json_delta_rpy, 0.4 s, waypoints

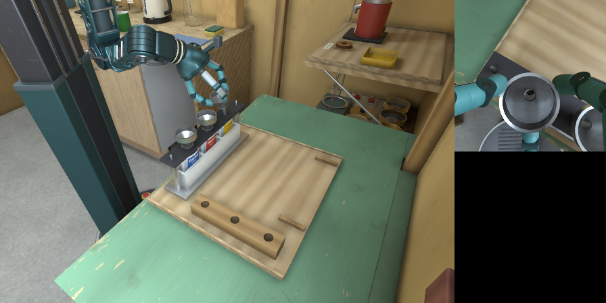R 366 -72 189, 58 -1 -82, -44 -85 -29, 50, tips 0 -34 152, 29 17 151, -28 16 152. Base. Camera 415 -757 560, -4 76 -64, 100 2 -3

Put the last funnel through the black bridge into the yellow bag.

{"arm": {"position": {"x": 6.7, "y": 0.1, "z": -7.9}, "rotation": {"roll": 0.4, "pitch": 6.1, "yaw": 0.0}, "grip": 0.24, "thumb": {"thumb_x": 0.0, "thumb_y": 11.2, "thumb_z": -3.3}, "index": {"index_x": -15.6, "index_y": -9.2, "index_z": -5.7}, "middle": {"middle_x": 15.8, "middle_y": -9.3, "middle_z": -6.2}}}
